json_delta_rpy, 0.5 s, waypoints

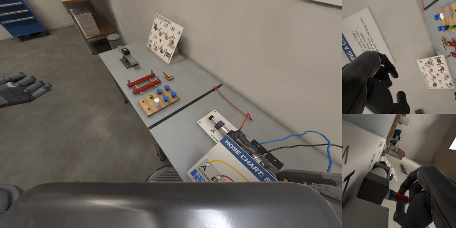R 321 -346 84, 94 -28 -20, 31 94 12, 0, tips 13 37 105, 18 58 108, 6 45 63, -10 43 55, -22 42 50. L 371 451 368, 96 -2 -27, 0 100 -6, 16, tips 17 -26 106, 17 -69 108, 6 -44 74, -10 -40 66, -21 -39 60. Base. Head 0 56. Camera 64 3 640, 55 0 -83, 0 -100 0

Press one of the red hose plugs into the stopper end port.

{"right": {"position": {"x": -6.8, "y": -0.7, "z": -9.2}, "rotation": {"roll": -0.4, "pitch": 0.6, "yaw": -0.1}, "thumb": {"thumb_x": 7.5, "thumb_y": 23.3, "thumb_z": -16.4}, "index": {"index_x": 6.1, "index_y": -25.7, "index_z": -19.3}, "middle": {"middle_x": 0.0, "middle_y": 0.0, "middle_z": 0.1}, "ring": {"ring_x": -0.1, "ring_y": 0.1, "ring_z": -0.3}, "little": {"little_x": 0.4, "little_y": 0.0, "little_z": 0.1}}, "left": {"position": {"x": 0.9, "y": -0.8, "z": 0.1}, "rotation": {"roll": 0.1, "pitch": 0.1, "yaw": 0.0}, "thumb": {"thumb_x": 0.3, "thumb_y": 0.4, "thumb_z": -0.2}, "index": {"index_x": 0.3, "index_y": -0.2, "index_z": -0.1}, "middle": {"middle_x": 0.0, "middle_y": 0.0, "middle_z": -0.1}, "ring": {"ring_x": 0.0, "ring_y": 0.0, "ring_z": -0.3}, "little": {"little_x": -0.6, "little_y": -0.1, "little_z": -0.4}}, "head": {"pan": 0.0, "tilt": -0.2}}
